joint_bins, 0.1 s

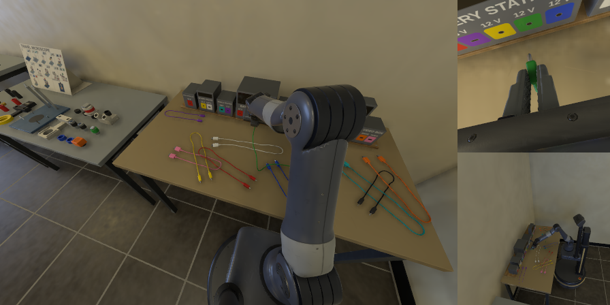R joints -27 40 75 -22 38 40, 626 230 64, 53 1 -85, 2 -100 1, 11. Torso joints 414. Base. Camera 13 178 592, 58 19 -79, 31 -95 0

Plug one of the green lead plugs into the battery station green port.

129 131 125 129 128 127 1 128 128 128 128
